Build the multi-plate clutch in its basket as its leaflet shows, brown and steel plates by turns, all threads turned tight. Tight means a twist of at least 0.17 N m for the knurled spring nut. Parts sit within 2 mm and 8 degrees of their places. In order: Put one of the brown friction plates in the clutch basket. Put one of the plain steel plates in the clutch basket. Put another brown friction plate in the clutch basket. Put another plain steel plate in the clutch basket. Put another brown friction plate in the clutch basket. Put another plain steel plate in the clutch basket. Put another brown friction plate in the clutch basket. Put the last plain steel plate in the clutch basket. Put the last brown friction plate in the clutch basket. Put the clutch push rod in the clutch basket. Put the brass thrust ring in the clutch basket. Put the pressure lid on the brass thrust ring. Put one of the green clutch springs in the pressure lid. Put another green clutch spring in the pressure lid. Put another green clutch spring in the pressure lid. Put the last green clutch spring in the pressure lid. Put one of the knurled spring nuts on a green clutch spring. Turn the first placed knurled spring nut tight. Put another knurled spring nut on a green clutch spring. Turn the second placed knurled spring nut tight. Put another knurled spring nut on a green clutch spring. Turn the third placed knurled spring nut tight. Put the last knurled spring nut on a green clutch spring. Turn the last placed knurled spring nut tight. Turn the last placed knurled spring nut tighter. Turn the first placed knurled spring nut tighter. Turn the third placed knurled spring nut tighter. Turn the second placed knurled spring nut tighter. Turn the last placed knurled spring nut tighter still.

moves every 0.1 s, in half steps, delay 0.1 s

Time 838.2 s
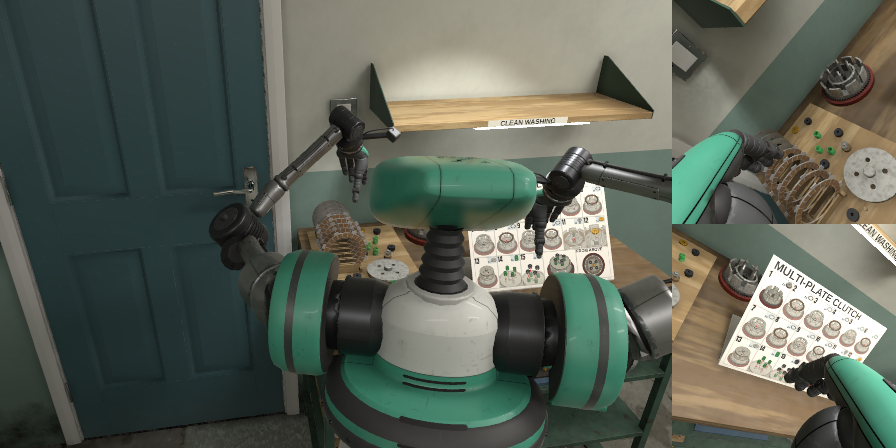C527 R603630494500600500518500598096t515488623i521606624m504606625r487607622l472604602e650582400 L511623547500600500482500402096t515512623i521394624m504394625r487393622l472396602e447621483

hold
R502500500
R514498499
R534498495504502500500
R554500492506504500500e522536468
R567504489506504502500e525550462
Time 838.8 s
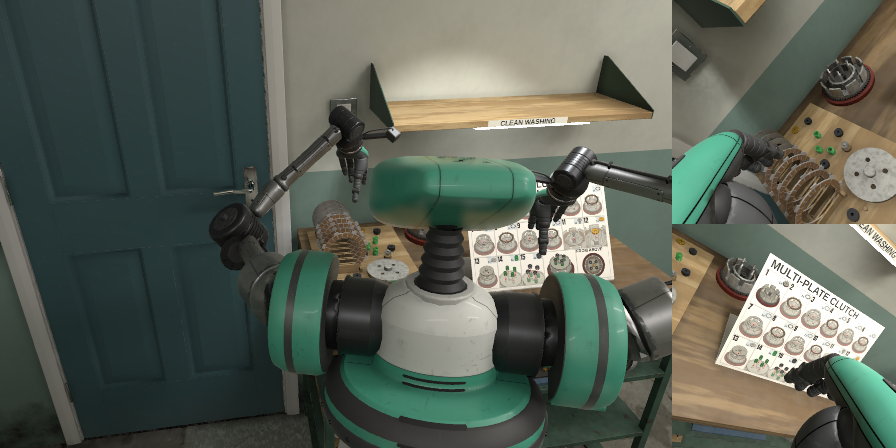C527 R606630493500600501518499598096t515488623i521606624m504606625r487607622l472604602e652585398 L511624548501600500482500402096t515512623i521394624m504394625r487393622l472396602e447621483

R571510487504500502500e529566462
R567522487504498502500e531584466
R556532492504492502500e528594478
R536542497504486504500e525604488
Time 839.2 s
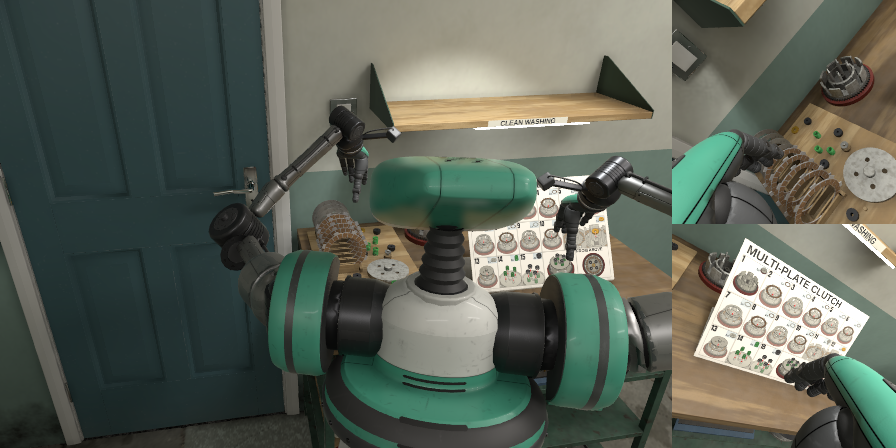C527 R621632491499600505519495598096t515488623i521606624m504606625r487607622l472604602e658599390 L511624547501600500482500402096t515512623i521394624m504394625r487393622l472396602e447622483

R512548505504480504500e519608507
R487548511506476502500e512608523 Le500498500
R465546519506472500500e503602538
R446536526506468498500e498588550
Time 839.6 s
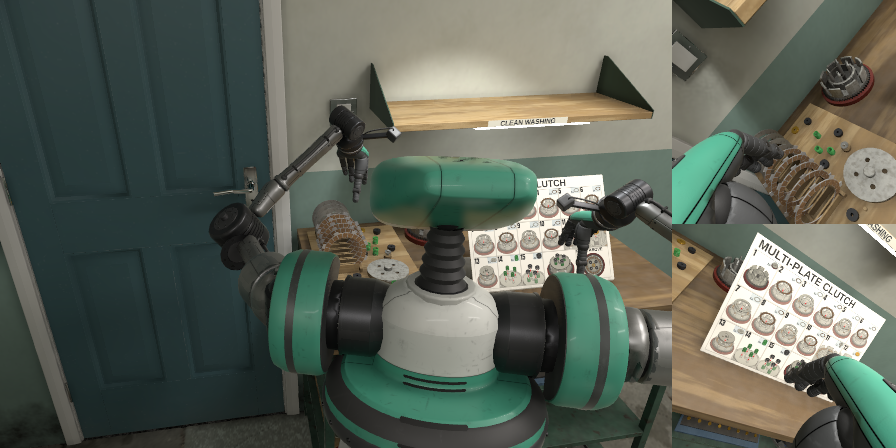C527 R624641492495600508507492599096t515488623i521606624m504606625r487607622l472604602e662622391 L511624547500600500482500402096t515512623i521394624m504394625r487393622l472396602e447621483

R438528527506468496500
R438518523506470494500
R445512516506474494500
R459506511506482496500
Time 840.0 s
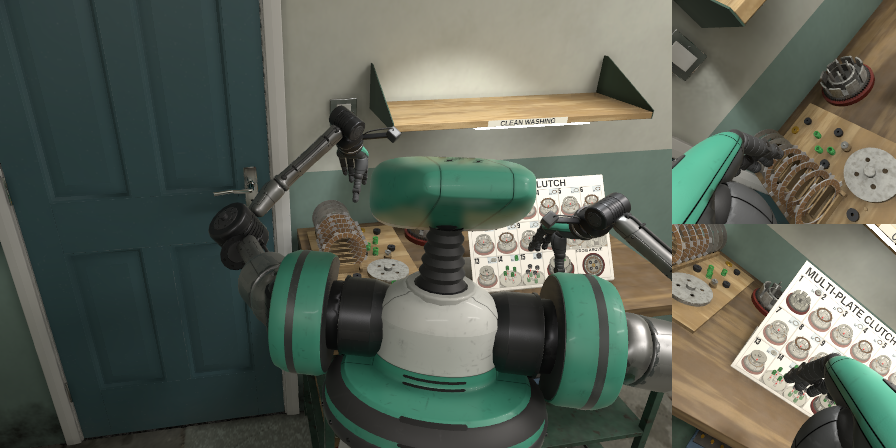C527 R613648497496599511484488598096t515488623i521606624m504606625r487607622l472604602e660638403 L511624548500600500482500402096t515512623i521394624m504394625r487393622l472396602e447621483

R476502506504490498500
hold
hold
hold
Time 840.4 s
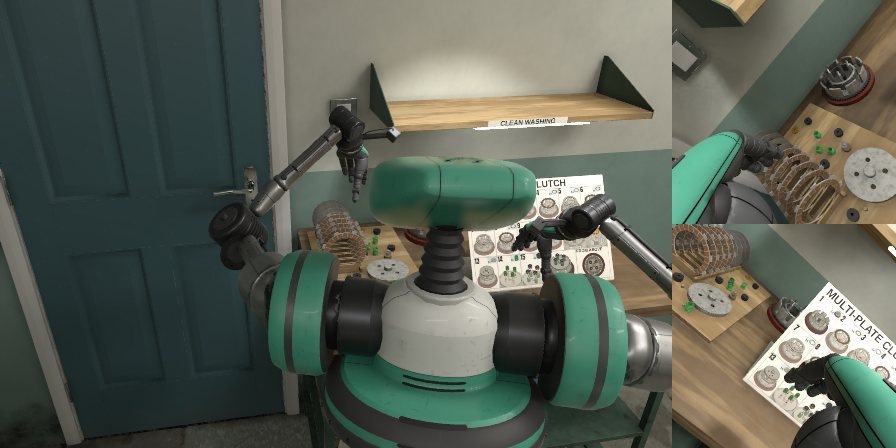C527 R607648499497599514475486596096t515488623i521606624m504606625r487607622l472604602e659642407 L511623548500600500482500402096t515512623i521394624m504394625r487393622l472396602e447621483

R500500500
Li500499500
Lt500505498i500494497m500497498r500499500
Lt499512494i500487493m500490494r500494497l500497498
Lt499518489i500481488m500486491r500490494l500493495
Lt501519486i500481487m500481486r500481487l498485488
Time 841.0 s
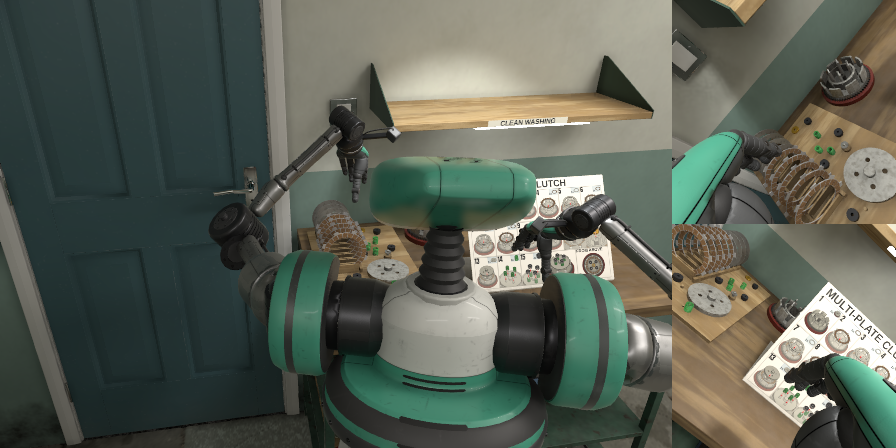C527 R607648499497599514475486596096t515488623i521606624m504606625r487607622l472604602e659642407 L511624548500600500482500402096t515520619i521388621m504387621r487389620l472394601e447621483

Lt499512490i500487488r500486489l498484486
Lt500505494m500491493
Lt500502497r500494494
Ll499496495
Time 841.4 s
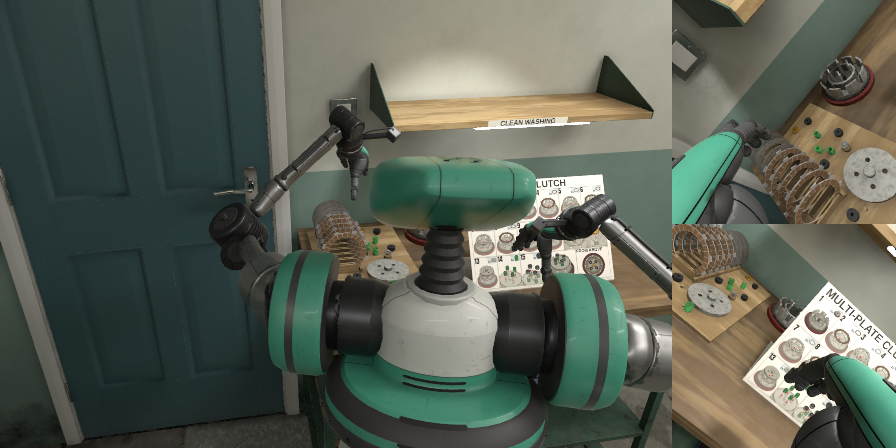C527 R607648499497599514475486596096t515488623i521606624m504606625r487607622l472604602e659642407 L511624548500600500482500402096t515536607i521371608m504370609r487373608l470378587e447621483

hold
Ri499500500m500490500r500497501
Ri497500500m500466493r500476499l501488505
Ri495500500m501446471r501442481l505457504
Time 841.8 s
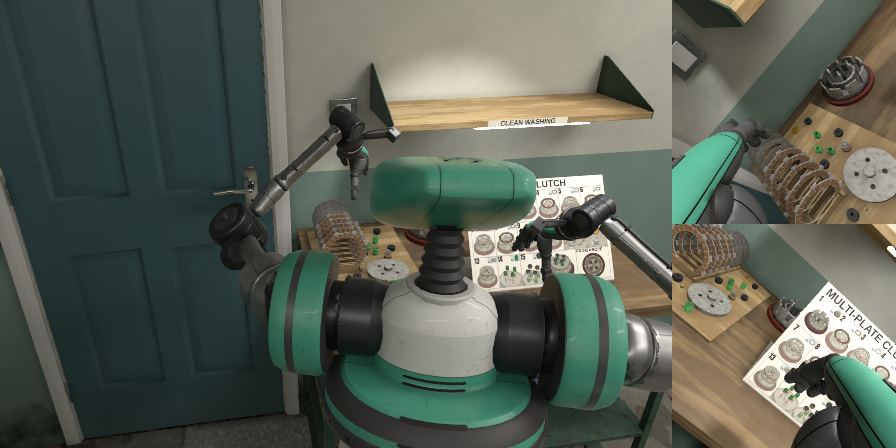C527 R607648499497599514475486596096t515488623i520606624m504599625r487604622l472604603e659642407 L511624548500600500482500402096t515536606i521370607m504370608r487369604l469375584e447621483

Ri495500500m502453457r502441455l507438480
Rm501475463r503465451l505452456
Rm501493481l502481460
Rm501498493l501499477
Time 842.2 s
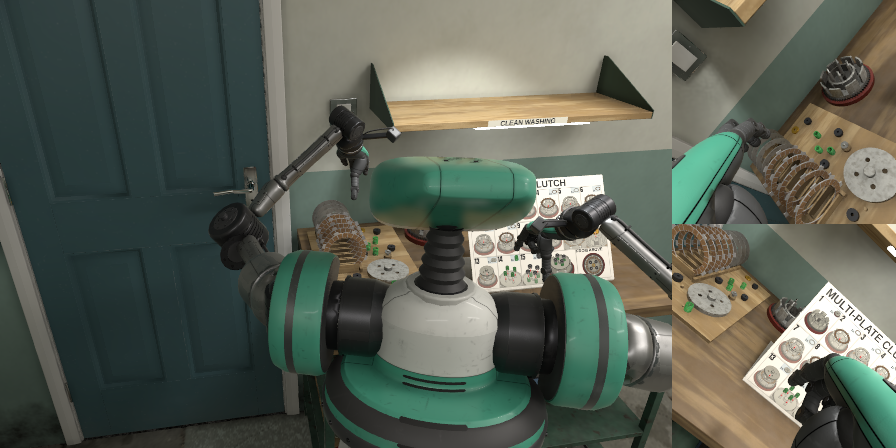C527 R607648499497599514475486596072t515488623i515605624m506544581r490540575l479538574e659642407 L511624548500600500482500402096t515536606i521370607m504370608r487369604l469375584e447621483

Rm500500495l501500495
R500496500m500500496r500501496l500501496 L500496498
R500486498r500500498l500500498e500486498 L500484498e510502501
R500470498r500500498e498474496 L500468496e516494501
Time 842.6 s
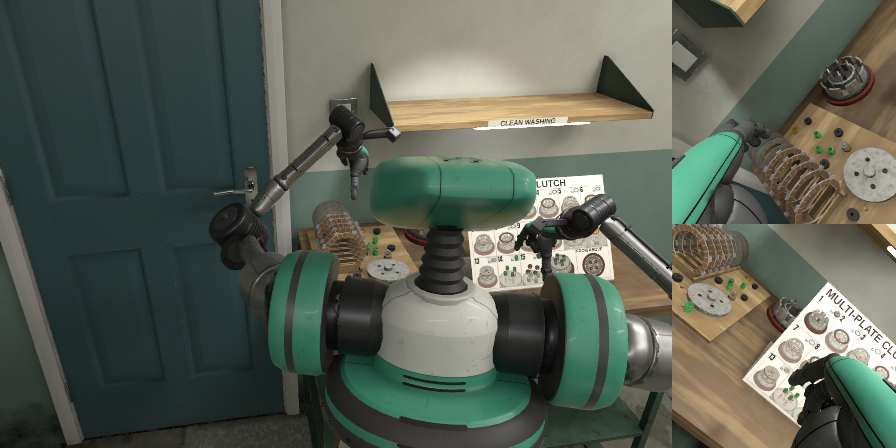C527 R607648499497599514475486596072t515488623i515605624m506544575r490540568l479539561e659642407 L511623547500600500482500402096t515536606i521370607m504370608r487369604l469375584e447621483

R500454498r500500498l500500499e494464498 L500454496502500500500e520480498
R498446496e492462503 L500446496e522470496
R498444498e492460503 L500446498e522466496
R500450500e494458500 L500452500e518464495
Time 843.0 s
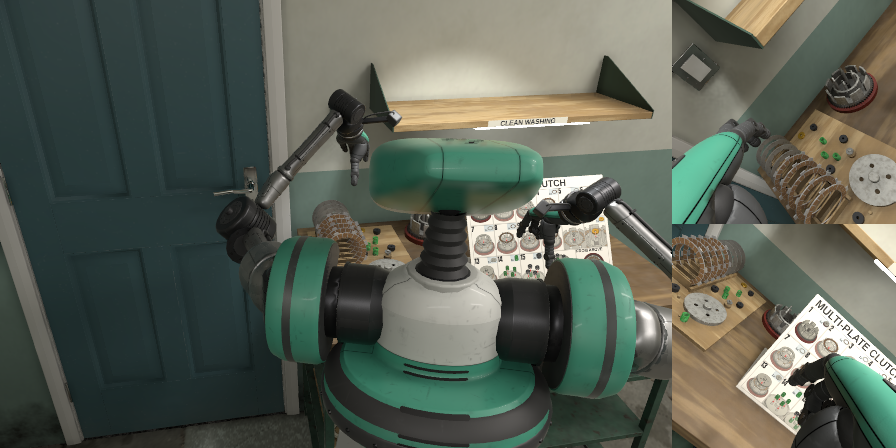C527 R607638498497599514475486596072t515488623i515605624m506544574r490540566l478539559e658635408 L511612547501600501482502402096t515536606i521370607m504370608r487369604l469375584e451618483

R500456502e494460498 L500456502e514464495
R500460502e494462496 L500458502e514464495
R500458500e494460498 L500458502e516464495
R500458500e494460498 L500458500e518468497
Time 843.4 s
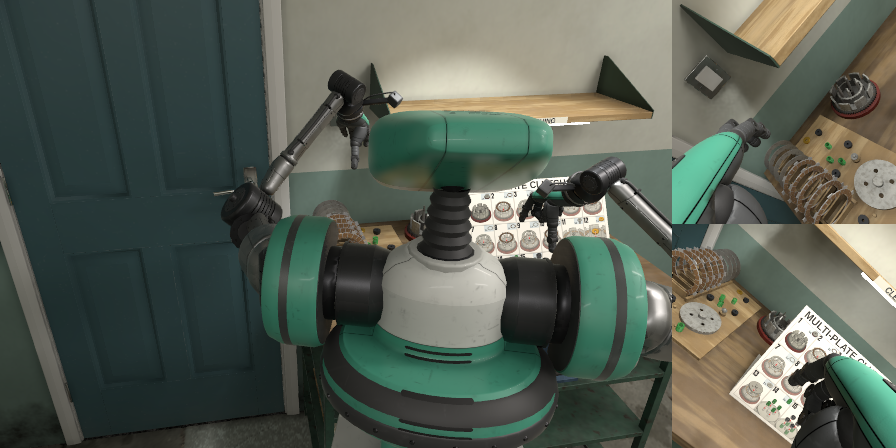C527 R607628499497599514475486596072t515488623i515605624m506544574r490540566l478539559e656626408 L511603547500600501482501402096t515536606i521370607m504370608r487369604l469375584e454610482

R500464500e496462496 L500466500498500500500e516472495
R500480502e495470492 L500480502e514484495
Re498488494 L500496502e510500497
hold
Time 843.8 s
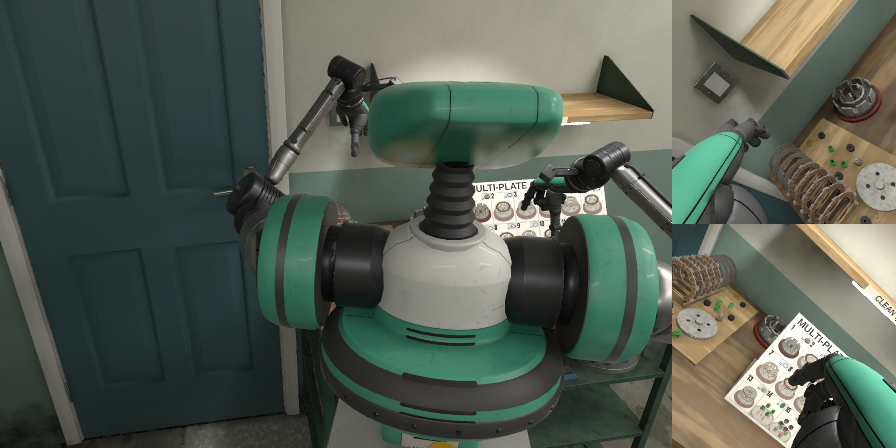C527 R607622499497599514475486596072t515488623i515605624m506544574r490540566l478539559e655619407 L511597547501600500482500402096t515536606i521370607m504370608r487369604l469375584e458604481

hold
hold
hold
R488496497497492508500t500504501i500490502 L516508495497502492500i500501501r500502503l501501502
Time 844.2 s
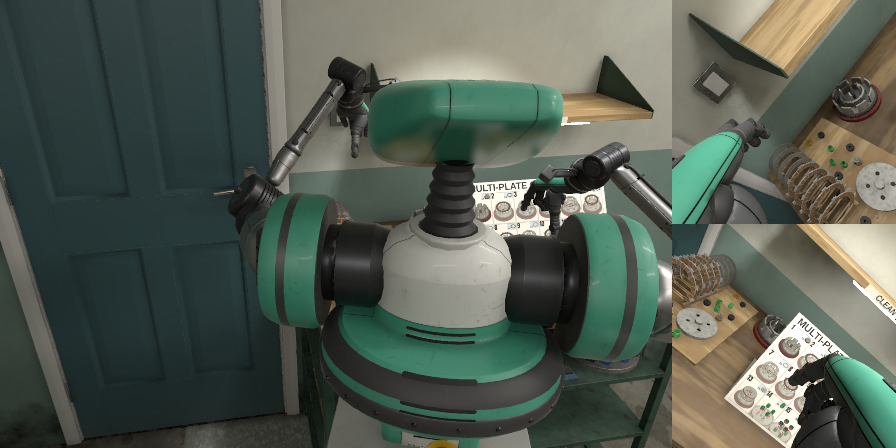C527 R607622499497599514475486596072t515488623i515605624m506544574r490540566l478539559e655619407 L511598548500600500482500402096t515536606i521370607m504370608r487369604l469375584e458605481

R471496494493482517500t500510502i500484502 L533522491493506483500t500496504i500504503m500502501
R449498494490466527500t500511501i500485501 L559542488486510469500t500498502i500502502m500502502r500502502
R433498495487456537500t500513500i500489500 L579558484481512455500t500496503i500503502m500502501
R425498494483450543500t500510500i500489500 L593570481478514450500t500491506i500506503m500503502
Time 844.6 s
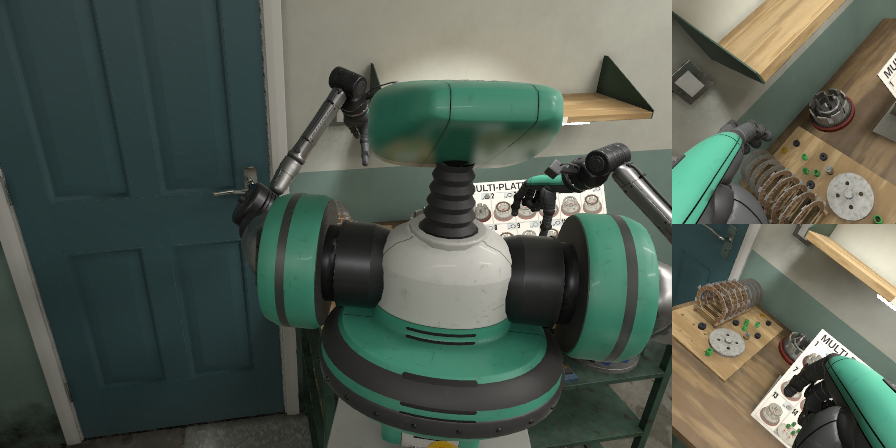C527 R599622498481598506461487591052t515499625i515589626m506544574r490540566l478539559e654621409 L521604545516598493477497403096t515534608i521373610m504371610r487371607l470377586e460609481

R427498493483452541500t500511500i500489500 L595572481478514448500t500501500i500500499m500500501
R445498494488464531500t500511500i500489500 L597572479478514446500t500503498
R466498497493478519500t500510500i500488500 L599572479478514446500i500496498
R484498497t500510500i500487500 L599574479478514448500
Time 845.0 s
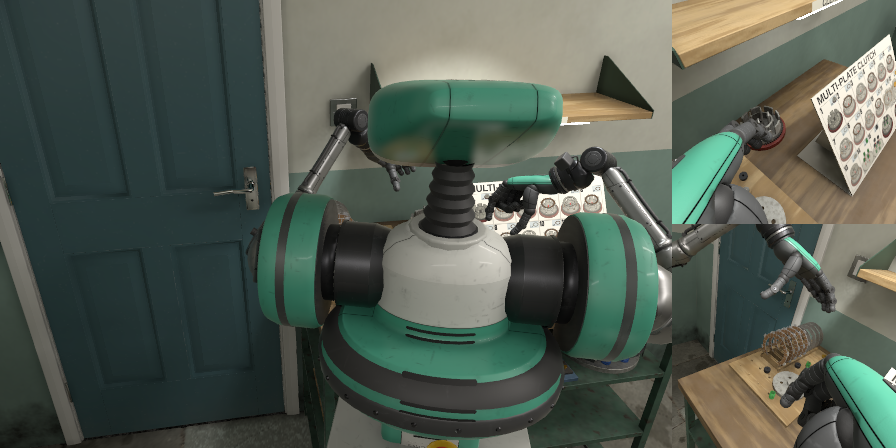C527 R586622496459590489440483578034t515511625i515577626m506544574r490540566l478539559e647628418 L539617541546586477466493406096t515532610i521374610m504372611r487372607l470377586e466625477

Rt500509500i501487500 L601574478478514448500
R502500498500500500500t500510500i500493500 L601576476478514446500e549560462
R502500500t500511500i500495500 L601576476478516446500e536540471
Rt500509500 L599576479478514448500e533522483
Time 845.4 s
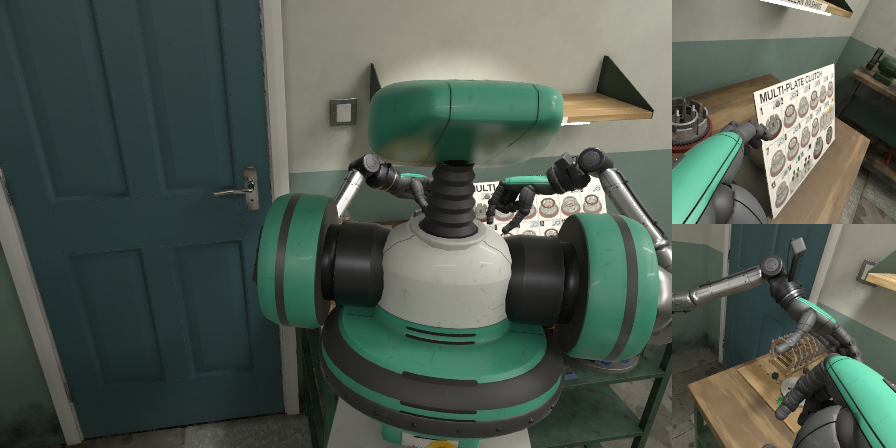C527 R584622496456589486438481576013t515524625i516562626m506544574r490540566l478539559e646629420 L564633535572553456451494413096t515534609i521372609m504372611r487372607l470377586e476640469

Rt501510497i502488496m500500499r500500499l501500499 L593572481478512451500e551516486
Rt500502500i500500499m500500501r500500501l501500500 L573556484483508463500
Rt499502500r500500501 L551536488490506475500
Rt499500501i499506502m500500501l500500501 L526516494
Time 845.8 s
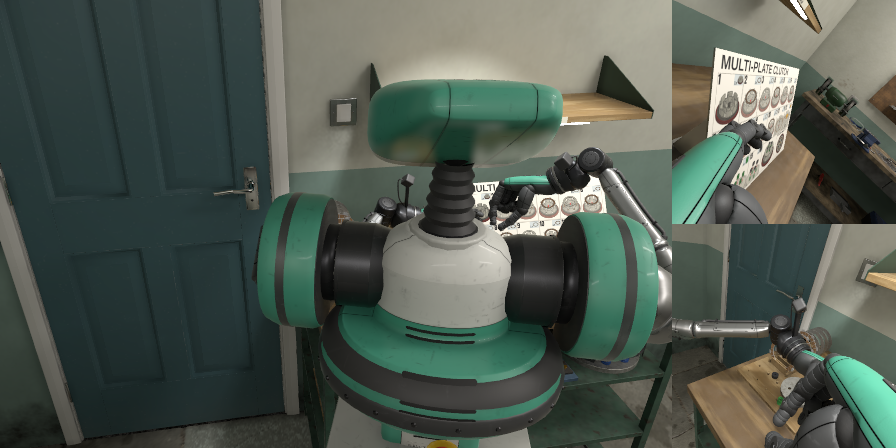C527 R584622496456589486438481576002t516533624i516556624m506544574r490540566l479539559e646629420 L582645531580522444443499418096t515534609i521372609m504372611r487372607l470377586e486644466

L508506497
L498500500500500500500
hold
hold
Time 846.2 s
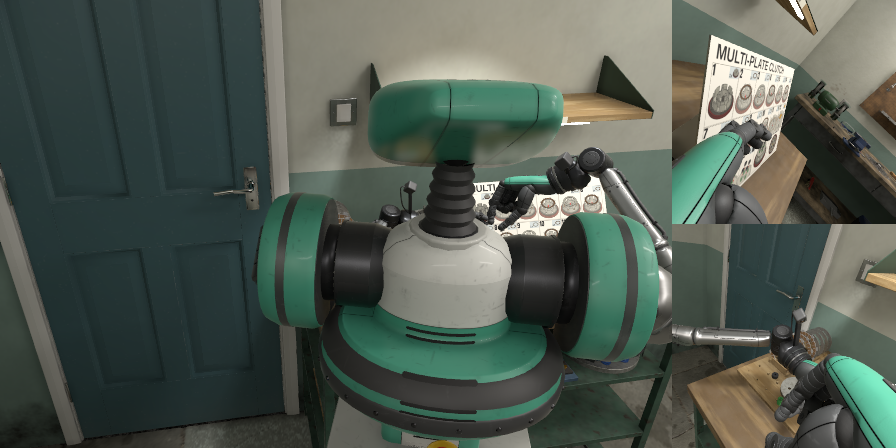C527 R584621496456589486438481576003t515534624i516560626m506544575r490540567l479539560e646629420 L584647531580519443442500419096t515534609i521372609m504372611r487372607l470377586e490644465

hold
hold
B500502498
B499508491
B498517482
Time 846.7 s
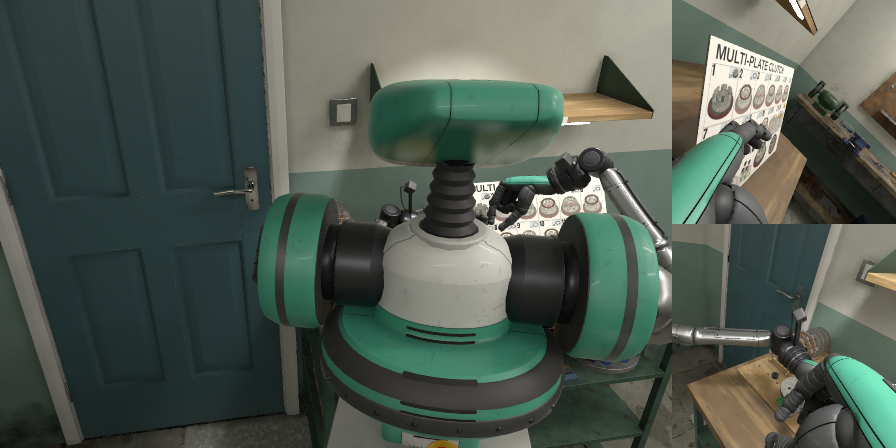C527 R584622496456589486438481576003t515534624i516560626m506544575r490540567l479539560e646629419 L584647531580519443442500419096t515534609i521372609m504372611r487372607l470377586e490643465

R494498499500500500500 B497526472
B496534463
B496541455
B496547448
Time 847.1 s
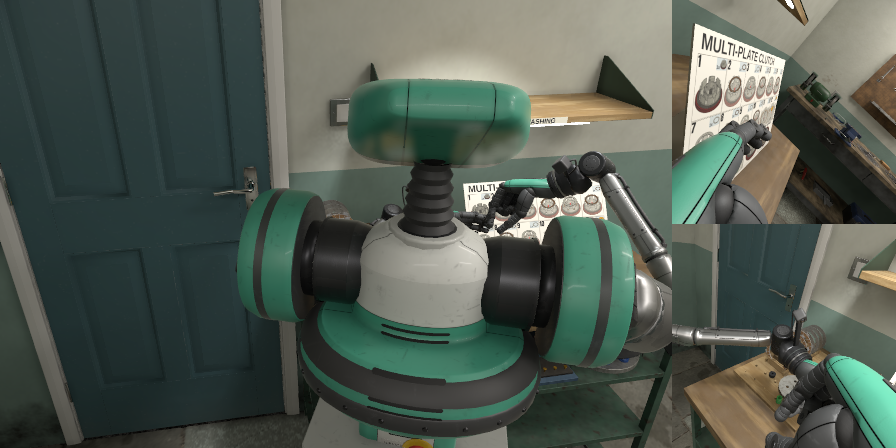C527 R582622492455588489444481580003t515534624i516560626m506544575r490540567l479539560e637629411 L584647527575519437436500423096t515534609i521372609m504372611r487372607l470377586e485643469

B496552443
B495555439
B495558436
B495559435
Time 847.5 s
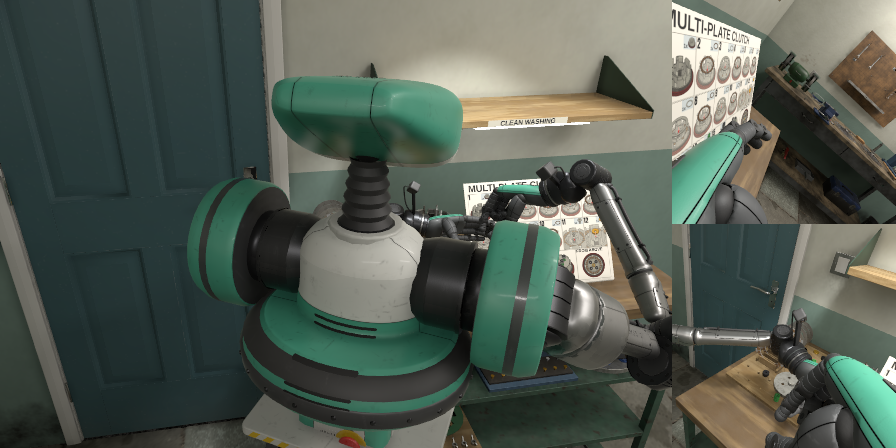C527 R576622486454589497457481589003t515534624i516560626m506544575r490540567l479539560e617629397 L584646520564519426424500435096t515534609i521372609m504372611r487372607l470377586e476643478

B495558436
B496555439
B496552443
B496547448
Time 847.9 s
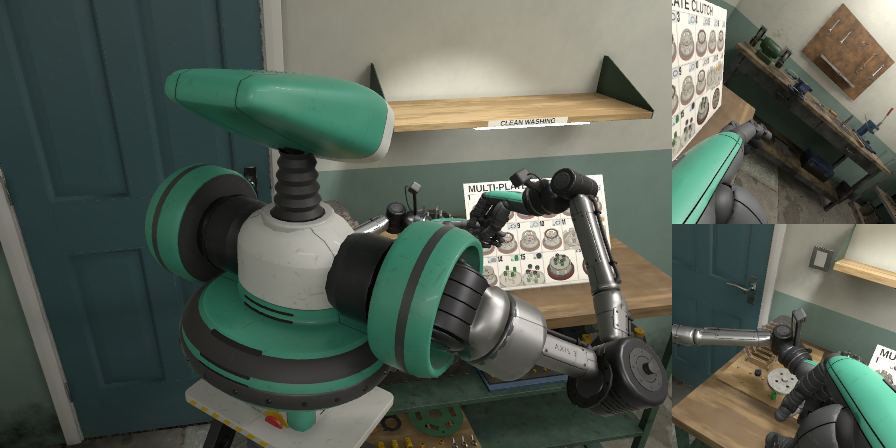C527 R567621479454589505475481595003t515534624i516560626m506544575r490540567l479539560e592629384 L581646511549519415413500450096t515534609i521372609m504372611r487372607l470377586e469643491

B496540455
B497533463
B497526472
B497517481
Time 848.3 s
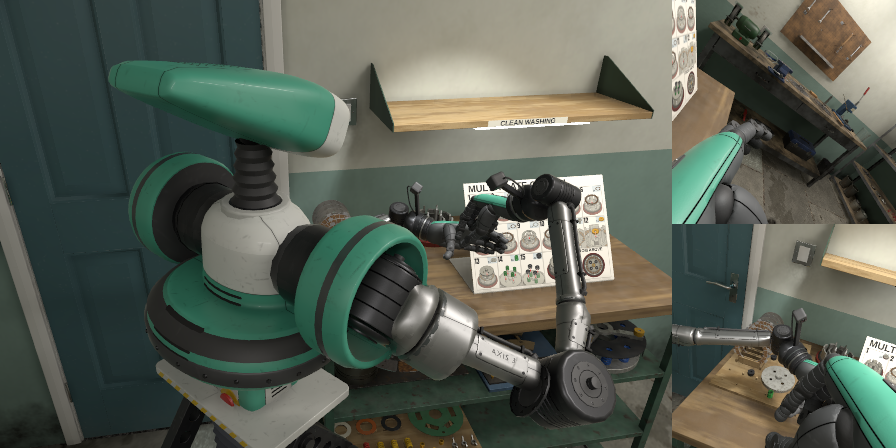C527 R560621476455589511488481597003t515534624i516560626m506544575r490540567l479539560e573629379 L579646506537519409408500462096t515534609i521372609m504372611r487372607l470377586e465643501

B499508491
hold
B500501499
R504500499 B499502498
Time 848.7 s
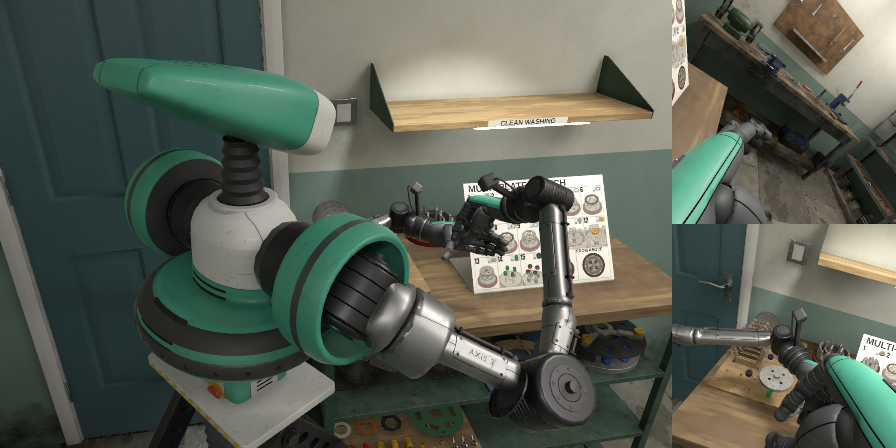C527 R558621476456589513491481598003t515534624i516560626m506544575r490540567l479539560e567629378 L578646505534519408406500465096t515534609i521372609m504372611r487372607l470377586e464643503

B499503496
B499504496
B499505495
B499506494
